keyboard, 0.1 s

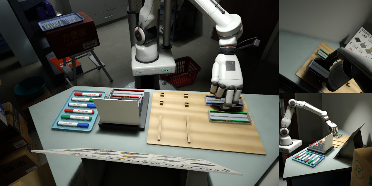R 330 564 527, 0 100 0, -14 0 -99, 42, tips 22 36 176, 33 100 178, 9 99 178, -14 57 90, -30 57 81. Base. Camera 593, -5 69 72, 100 7 0

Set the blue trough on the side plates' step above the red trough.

> a4 r14 s1 x15 ring 0 0 -2
